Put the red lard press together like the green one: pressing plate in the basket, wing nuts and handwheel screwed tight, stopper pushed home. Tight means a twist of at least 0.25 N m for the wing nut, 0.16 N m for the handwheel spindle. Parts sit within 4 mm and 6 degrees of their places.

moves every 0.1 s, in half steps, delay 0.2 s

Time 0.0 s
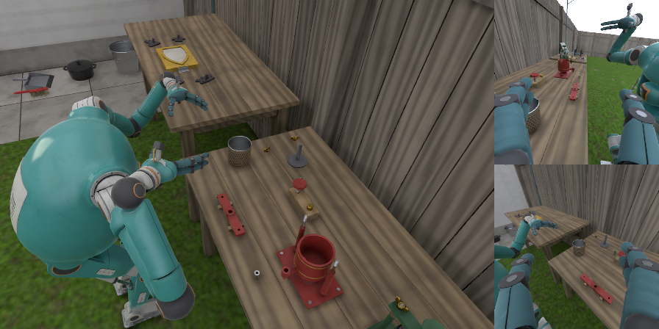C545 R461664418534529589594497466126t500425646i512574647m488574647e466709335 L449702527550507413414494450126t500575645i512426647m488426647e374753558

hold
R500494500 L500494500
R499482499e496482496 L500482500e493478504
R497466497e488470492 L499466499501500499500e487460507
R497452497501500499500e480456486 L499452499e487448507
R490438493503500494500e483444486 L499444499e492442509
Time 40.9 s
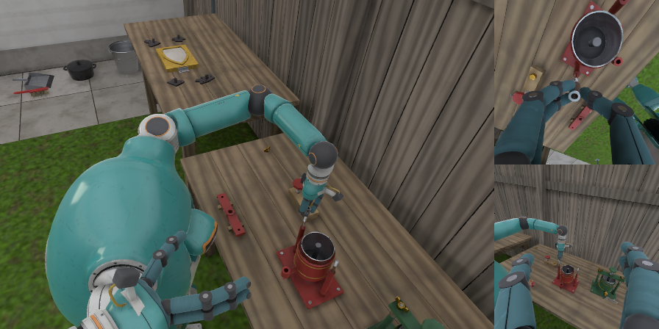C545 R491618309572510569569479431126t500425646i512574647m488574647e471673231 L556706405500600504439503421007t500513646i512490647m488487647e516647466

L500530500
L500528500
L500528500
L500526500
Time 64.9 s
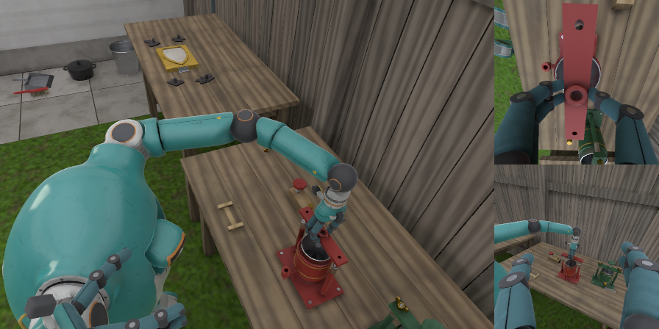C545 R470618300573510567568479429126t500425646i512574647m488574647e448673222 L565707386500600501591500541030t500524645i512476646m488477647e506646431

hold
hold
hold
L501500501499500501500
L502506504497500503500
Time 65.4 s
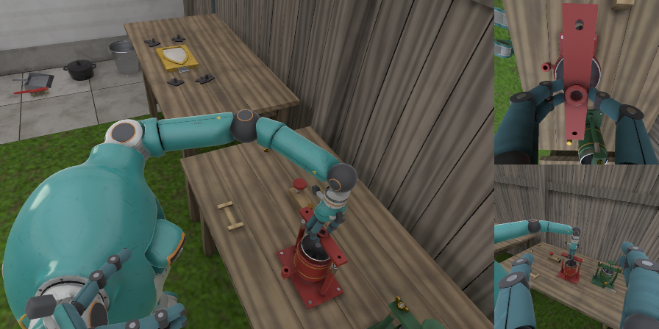C545 R470618300573510567568479429126t500425646i512574647m488574647e448673222 L565707386500600501591500541030t500524645i512476646m488477647e506646431

L500510503
L500510500
L500510500
L500512500
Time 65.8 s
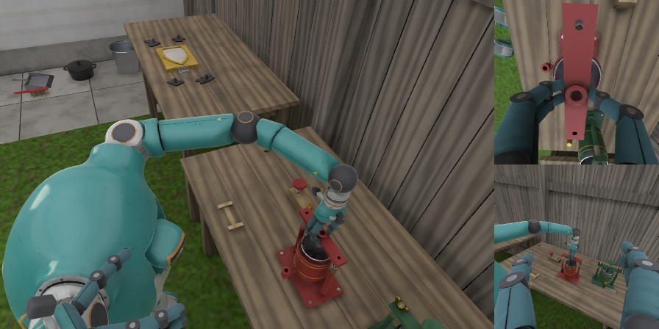C545 R471618300573510567568479429126t500425646i512574647m488574647e448673222 L565709387498600499591502541030t500524645i512476646m488477647e506648431

L500516500
L499520499
L497516500
L499510501
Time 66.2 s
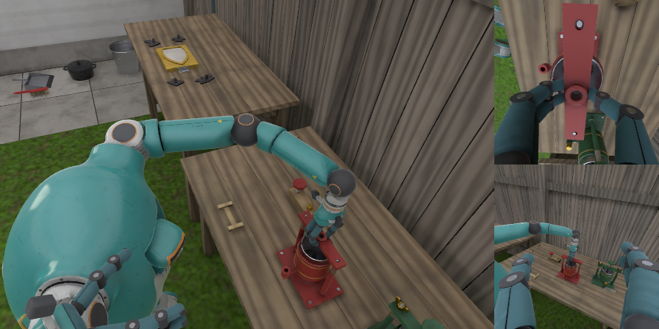C545 R470618300573510567568479429126t500425646i512574647m488574647e448673222 L565714387498600499591502541030t500524645i512476646m488477647e506649431

L500502500
L500498500
hold
hold
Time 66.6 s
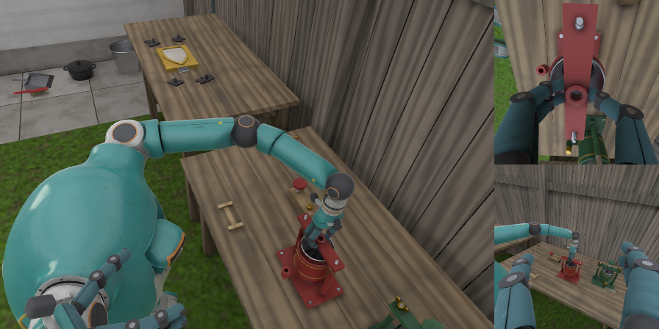C545 R470618300573510567568479429126t500425646i512574647m488574647e448673222 L565716387498600499591502541030t500524645i512476646m488477647e506651431

L500498500t500487496i500511497m500511497
L500496500t500501500i500501500m500501500
L499494499t500502500i500499500m500499500
L500492500t500502500i500497500m500497500
L500486500t500502500i500496500m500496500
L499478501500500497500t500507500i500492500m500491500
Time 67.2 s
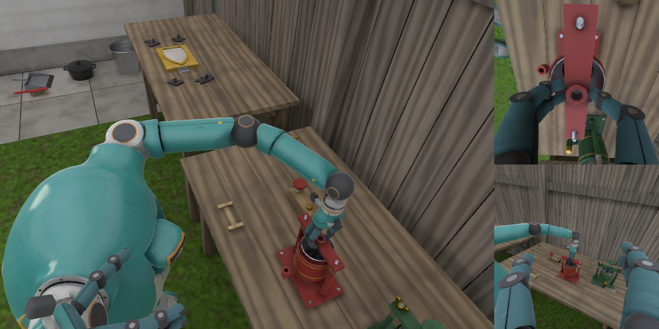C545 R470618300573510567568479429126t500425646i512574647m488574647e448673222 L565715387498600499591502541035t500527645i512475647m488475647e506651431

L499464501498500484500t500508500
L499452501493500466500t500506500
L494450503491500451500
L492454503488500442500
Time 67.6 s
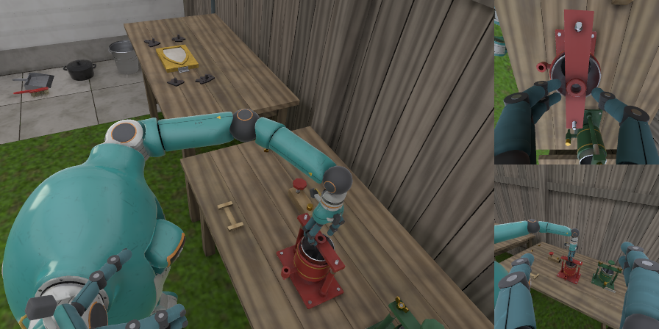C545 R471619299573510567568479429126t500425646i512574647m488574647e449673222 L565710387507600498591495541048t500533645i512468647m488468647e505648434

L492460500487500441500
L493464499488500442500
L494474497490502455500
L496484499493502472500
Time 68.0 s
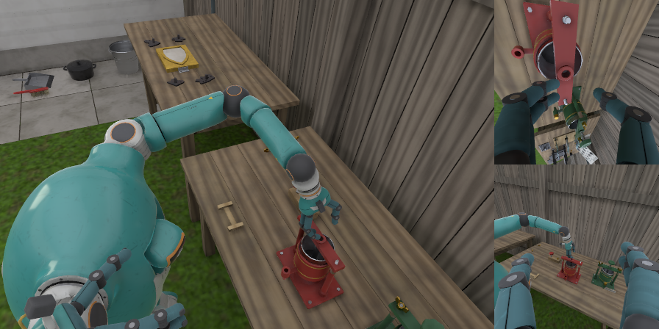C545 R470618300573510567568479429126t500425646i512574647m488574647e449673222 L565699387551585489580458543050t500534645i512467647m488466647e496640457

L500492500497500486500
hold
L500500500
hold
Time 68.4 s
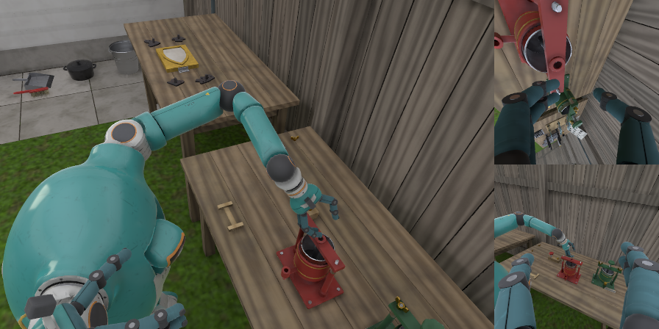C545 R470618300573510567568479429126t500425646i512574647m488574647e449673222 L565696386562577485574449545050t500534645i512467647m488466647e494641461

hold
B500501499
B498504496
B496508492
B495512488
B494516484
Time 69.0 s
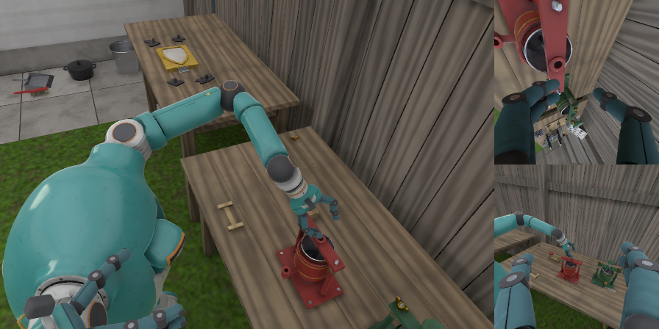C545 R470619300574510567567479429126t500425646i512574647m488574647e448673223 L565697386562577485574449544050t500534645i512467647m488466647e494641461

B492519481
B490522477
L499498501 B489525474
B488528471
